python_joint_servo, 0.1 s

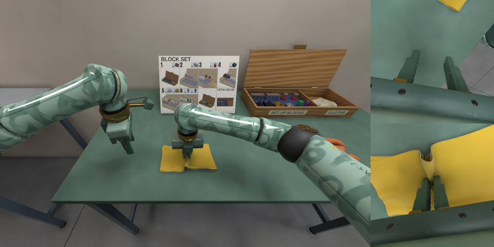R joints 79 12 -83 87 107 -112 107, 477 -7 875, 0 1 -100, 6 -100 -1, 7. L joints 84 42 -68 115 135 -134 45, 439 179 994, 0 1 -100, -97 -24 0, 43. Torso joints 301. Base. Head 0 43. Camera 163 0 1342, 73 0 -68, 0 -100 0
right.servo_j([1.386, 0.210, -1.443, 1.527, 1.875, -1.952, 1.870])
right.gripper.move(0.007)
left.servo_j([1.471, 0.732, -1.192, 2.014, 2.355, -2.346, 0.782])
left.gripper.move(0.043)
torso.move(0.301)
base.move(0.000, 0.000, 0.000)
head.move(-0.002, 0.750)

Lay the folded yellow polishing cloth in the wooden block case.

right.servo_j([1.405, 0.216, -1.444, 1.542, 1.899, -1.961, 1.893])
right.gripper.move(0.008)
head.move(0.000, 0.750)
